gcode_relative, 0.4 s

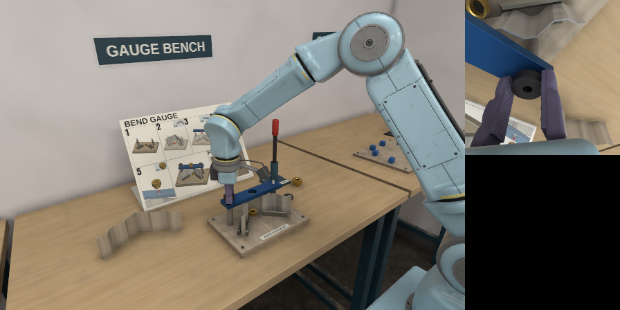R 513 221 112, -1 0 -100, -76 65 0, 29. Camera -10 550 492, 77 -51 -39, -56 -83 -3

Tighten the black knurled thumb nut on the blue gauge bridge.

G91 G1 X10.6 Y4.2 Z-0.2 A0.3 B0.0 C-47.9 S0.0
